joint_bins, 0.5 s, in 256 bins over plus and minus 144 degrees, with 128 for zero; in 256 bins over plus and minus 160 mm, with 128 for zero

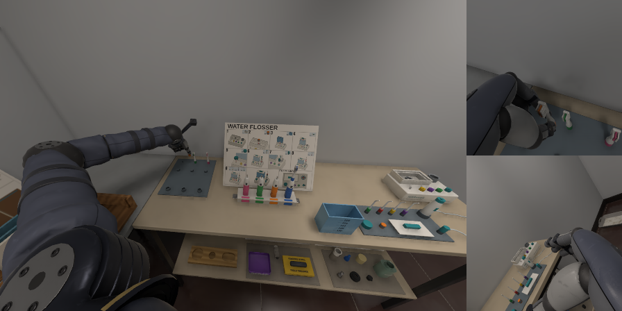R joints -36 32 77 129 99 -57 54, 338 -470 290, 71 67 -21, 69 -72 3, 96, tips 15 -12 123, 21 106 124, 4 106 125, -13 107 122, -28 104 102. L joints 105 86 -116 90 51 -57 103, 530 633 106, 37 -9 -93, -24 -97 -1, 0, tips 15 -36 124, 16 -56 125, 6 -44 64, -10 -41 57, -22 -41 52. Torso joints 638. Base. Head 36 36. Camera 121 51 566, 66 47 -59, 58 -81 0

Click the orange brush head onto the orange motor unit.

128 128 128 128 128 128 128 255 128 128 128 128 128 128 128 128 128 128 128 128 128 128 128 129 123 133 141 127 113 138 0 128 128 128 128 128 128 128 127 128 127 126 127 128 128 128 128 128 128 128 128 128
